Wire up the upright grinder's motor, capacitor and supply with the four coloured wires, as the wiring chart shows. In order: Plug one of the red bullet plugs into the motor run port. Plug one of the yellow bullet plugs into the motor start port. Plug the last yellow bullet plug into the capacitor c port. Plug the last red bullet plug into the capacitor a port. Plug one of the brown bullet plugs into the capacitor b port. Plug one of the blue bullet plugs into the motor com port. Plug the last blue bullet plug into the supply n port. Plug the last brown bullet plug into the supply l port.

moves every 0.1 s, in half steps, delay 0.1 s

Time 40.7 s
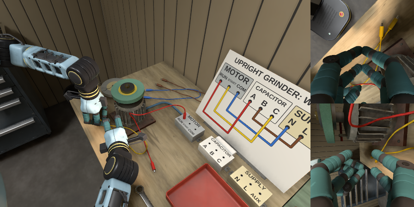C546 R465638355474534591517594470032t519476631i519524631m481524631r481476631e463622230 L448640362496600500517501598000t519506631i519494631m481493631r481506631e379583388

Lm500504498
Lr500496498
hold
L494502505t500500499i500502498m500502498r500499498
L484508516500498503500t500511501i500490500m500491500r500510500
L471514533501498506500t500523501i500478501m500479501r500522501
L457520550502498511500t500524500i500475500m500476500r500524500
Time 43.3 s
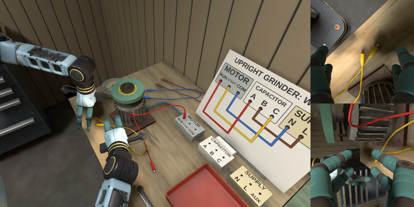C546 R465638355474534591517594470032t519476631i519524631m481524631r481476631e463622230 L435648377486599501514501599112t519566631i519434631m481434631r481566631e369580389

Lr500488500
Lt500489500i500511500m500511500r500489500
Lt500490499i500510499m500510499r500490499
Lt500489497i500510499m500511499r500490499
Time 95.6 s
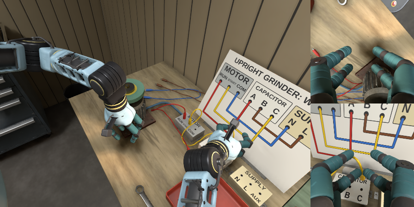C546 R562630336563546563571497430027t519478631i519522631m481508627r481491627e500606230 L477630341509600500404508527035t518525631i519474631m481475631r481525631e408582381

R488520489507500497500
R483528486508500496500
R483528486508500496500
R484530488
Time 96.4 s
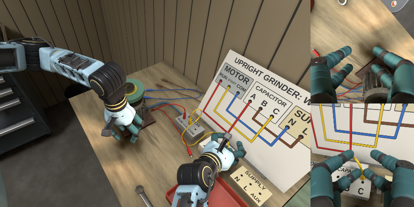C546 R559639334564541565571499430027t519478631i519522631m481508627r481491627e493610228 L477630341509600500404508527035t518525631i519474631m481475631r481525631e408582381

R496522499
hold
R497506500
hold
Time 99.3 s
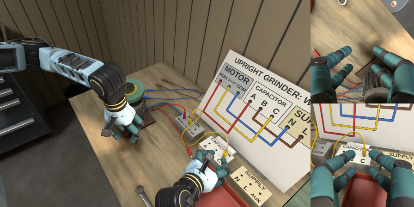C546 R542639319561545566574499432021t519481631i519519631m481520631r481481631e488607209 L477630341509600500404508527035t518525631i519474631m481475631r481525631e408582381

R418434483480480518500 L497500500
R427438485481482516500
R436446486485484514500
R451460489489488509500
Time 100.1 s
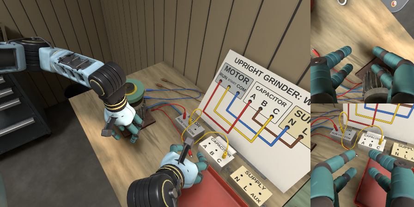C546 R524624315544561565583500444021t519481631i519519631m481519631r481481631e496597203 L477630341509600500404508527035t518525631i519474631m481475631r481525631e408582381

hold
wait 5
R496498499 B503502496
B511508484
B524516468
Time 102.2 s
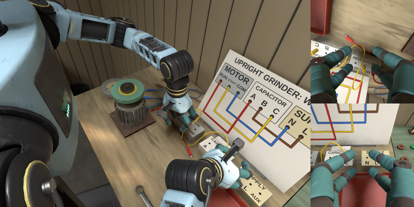C546 R552624310566562544555500417021t519481631i519519631m481519631r481481631e484596216 L519630351509600497421509561035t518525631i519474631m481475631r481525631e469582415

hold
hold
hold
hold
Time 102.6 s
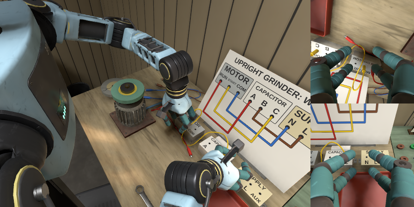C546 R552624310565562544555500417021t519481631i519519631m481519631r481481631e484597216 L519630351509600497421509561035t518525631i519474631m481475631r481525631e469582414

hold
L504508491499496502500t500499500i500502500m500502500r500498500
L514518483498492503500t500493498i500511497m500511497r500489497
L525534471496484505500t500497500i500504500m500504500r500496500
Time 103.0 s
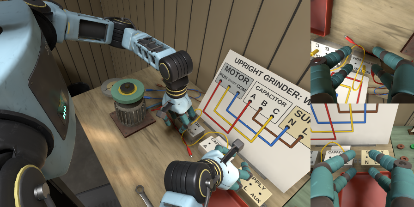C546 R552624310566562544555500417021t519481631i519519631m481519631r481481631e484597216 L519631350508600497421509560033t518525631i519475631m481475631r481525631e470583413

L530546465495478506500t500492498i500511497m500511497r500489497
L530558462494474508500t500501501i500499501m500499501r500501501
L526566464494476508500i500497501m500497501r500503501
L522572469495482504500
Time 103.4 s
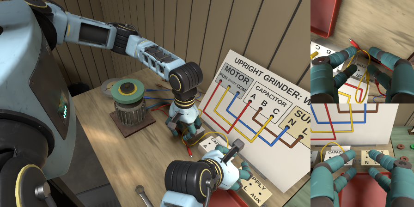C546 R552624310565562544555500417021t519481631i519519631m481519631r481481631e484597216 L525639344504600495413506550021t518519630i519482630m481483630r481517630e473587405

L518578476496490502500
L514578483
L511576488
L507568493
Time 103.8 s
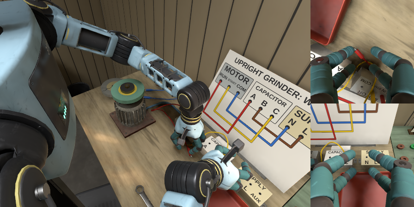C546 R552624310565562544555500417021t519481631i519519631m481519631r481481631e484597216 L528652340502600493410504544027t518522631i519478631m481479631r481521631e474591398

L504556498
L502542501
L500528503
L499514502
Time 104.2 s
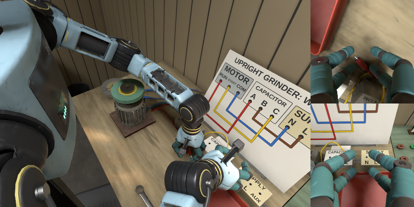C546 R552624310565562544555500417021t519481631i519519631m481519631r481481631e484597216 L529661340502600493411505544027t518522631i519478631m481479631r481521631e473594395

hold
hold
hold
L497500500t500495500i500505500m500505500r500495500
hold
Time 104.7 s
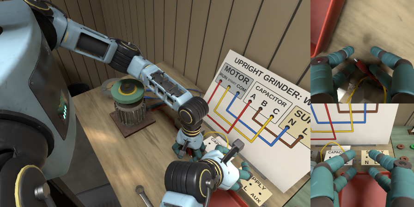C546 R552624310565562544555500417021t519481631i519519631m481519631r481481631e484597216 L529663340502600493411505544027t518522631i519478631m481479631r481521631e473594395

Lt500495500i500505500m500505500
Lt500495500i500505500m500505500r500495500
Lt500495500i500505500m500505500
Lt500495500i500505500m500505500r500495500
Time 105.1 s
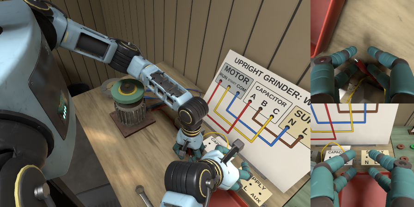C546 R552624310565562544555500417021t519481631i519519631m481519631r481481631e484597216 L529663340502600493411505544014t518515631i519485631m481485631r481516631e473594395

Lt500495500i500505500m500505500r500495500
Lt500495500i500505500m500499500r500501500
Lt500495500i500505500m500499500r500501500
Lt500495500i500505500
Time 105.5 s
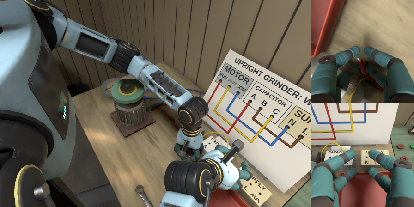C546 R552624310565562544555500417021t519481631i519519631m481519631r481481631e484597216 L529663340502600493411505544002t518509631i519490631m481487632r481514631e473594395

Lt500498500i500503500m500502500r500499500
Lt500497498i500504497m500507497r500494498
Lt500496497i500506496m500509496r500492497
L499502502t500497498i500505498m500507498r500494498
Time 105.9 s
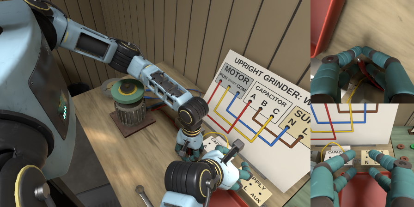C546 R552624310565562544555500417021t519481631i519519631m481519631r481481631e484597216 L529663340502600493411505544000t518506631i519493631m481488631r481514631e473594395

hold
hold
hold
hold
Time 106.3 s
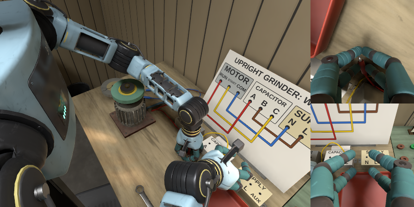C546 R552624310565562544555500417021t519481631i519519631m481519631r481481631e484597216 L529663340503600493411505544000t518506630i519493631m481489631r481513631e473594395

L492502497
L485502494i500504498
L475500490502508501500
L467500488502518501500
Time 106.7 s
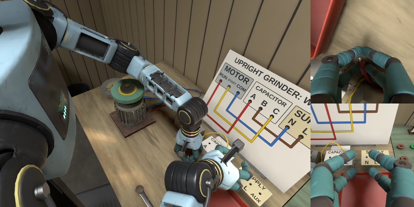C546 R552624310565562544555500417021t519481631i519519631m481519631r481481631e484597216 L528663339503600493411505545000t518506630i519493631m481489631r481513631e472594395

L461500489503532502500
L457500491503542502500t500498499e500494510
L456500493502548504500e502492511
L455500495502550504500i500503498
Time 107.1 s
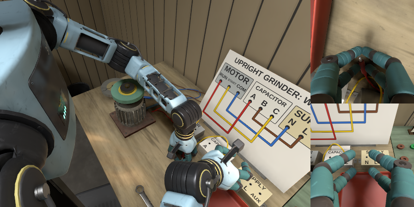C546 R552624310565562544555500417021t519481631i519519631m481519631r481481631e484597216 L521663337500600495422504563000t518506630i519493631m481490631r481513631e472594397

L456500496504550505500
L455500497504546505500
L461500496502538504500
L465500497500526503500
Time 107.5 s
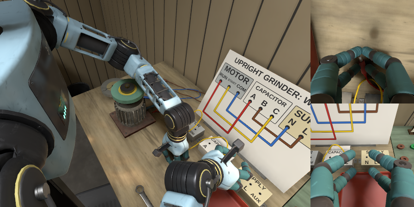C546 R552624310565562544555500417021t519481631i519519631m481519631r481481631e484597216 L514663336497600497442501582000t518506630i519493630m481490631r481513631e472593399

L472500497500516503500
L480500498
L487500498
hold
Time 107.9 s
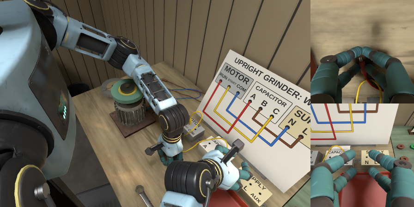C546 R552624310565562544555500417021t519481631i519519631m481519631r481481631e484597216 L511663336496600498448500586000t518506630i519493630m481490631r481513631e471594399

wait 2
Li500503499
Lt500502500i500499500m500501499r500498499
Lt500509501i500492501m500496500r500502500
Lt500513501i500488501m500492500r500506501
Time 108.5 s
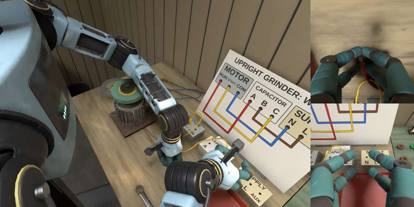C546 R552624310565562544555500417021t519481631i519519631m481519631r481481631e484597216 L511663335496600498448500586002t518509631i519491630m481489631r481513630e471594399

Lm500492501r500506501
Lm500494500
Lm500497500r500502500
hold
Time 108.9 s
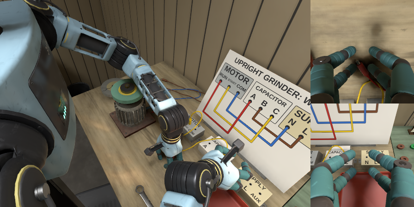C546 R552624310565562544555500417021t519481631i519519631m481519631r481481631e484597216 L511663335496600498448500586022t518519631i519481631m481481631r481519631e471594399

hold
hold
hold
L499492502
L500482503
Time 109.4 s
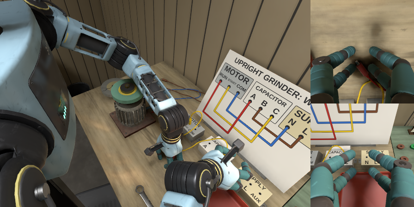C546 R552624310565562544555500417021t519481631i519519631m481519631r481481631e484597216 L511663335496600498448500586023t518519631i519481631m481481631r481519631e471594399

L504470505
L507462510500496500500
L516460516501488498500
L519460521501478498500
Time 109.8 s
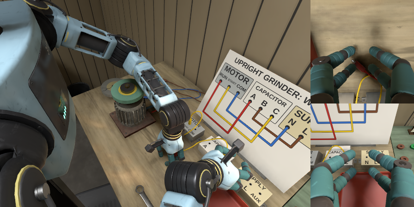C546 R552624310565562544555500417021t519481631i519519631m481519631r481481631e484597216 L512657337496600498446500584023t518519631i519481631m481481631r481519631e472592401

L522468524502472497500
L521476522502470497500
L517488517502476497500
L512496514501482498500
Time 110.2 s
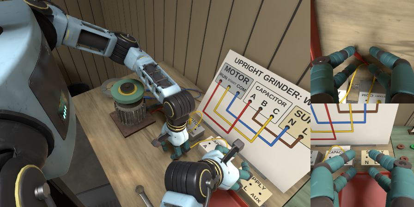C546 R552624310565562544555500417021t519481631i519519631m481519631r481481631e484597216 L516653340498600498434500575023t518519631i519481631m481481631r481519631e472590403

L507500510
hold
hold
L497498500
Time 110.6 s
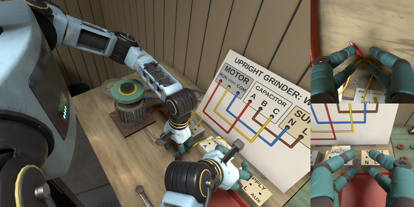C546 R552624310565562544555500417021t519481631i519519631m481519631r481481631e484597216 L517653341498600498431500572023t518519631i519481631m481481631r481519631e472590403

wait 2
Lt500499500i500501500m500510500r500490500
hold
Lm500510499r500490499
Lm500507499r500493499
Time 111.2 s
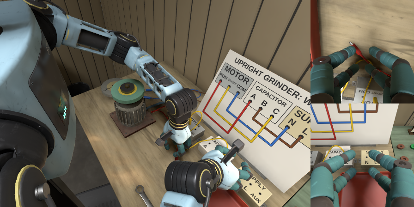C546 R552624310565562544555500417021t519481631i519519631m481519631r481481631e484597216 L517653341498600498431500572021t518518631i519481631m481489631r481510631e472590403

Lr500496499
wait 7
L498500503
hold
hold
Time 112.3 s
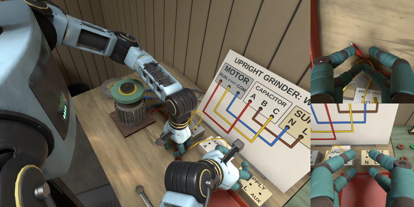C546 R552624310565562544555500417021t519481631i519519631m481519631r481481631e484597216 L517653341498600498431500572021t518518631i519481631m481493631r481507631e472590403

hold
L500504503500484500500
L502510504500464500500
L505512504500440500500e495510496
L506514505500424497500
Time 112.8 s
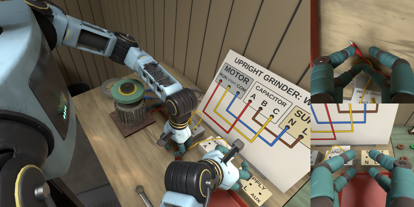C546 R552624310565562544555500417021t519481631i519519631m481519631r481481631e484597216 L518654342498600498423500563021t518518631i519481631m481493631r481507631e471592403

L510518507500418497500
L509526509498426499500
L507534507500450500500
L504536505500474500500
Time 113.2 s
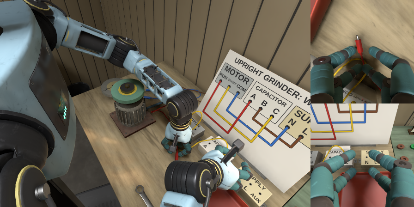C546 R552624310565562544555500417021t519481631i519519631m481519631r481481631e484597216 L519657343499600497403500523021t518518631i519482631m481493631r481507631e470595401

L500534503
L499524502
L497514500
hold
